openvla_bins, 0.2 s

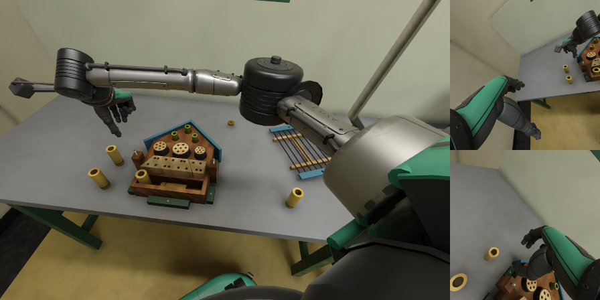R -301 -70 513, -5 67 74, -23 -73 64, 46, tips 15 16 124, 24 78 125, 7 77 125, -10 40 66, -21 39 59. L -469 -8 124, -4 67 74, 31 72 -62, 96, tips 15 12 123, 21 -106 124, 4 -106 125, -13 -107 122, -28 -104 102. Base. Head -28 43. Camera 504, 5 -67 -74

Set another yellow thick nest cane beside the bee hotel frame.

171 119 141 127 129 130 110 128 129 128 128 127 128 128 127 128 128 128 129 128 127 128 128 128 128 128 128 128 255 128 128 128 128 128 128 128 128 128 128 128 128 128 128 128 128 128 128 128 128
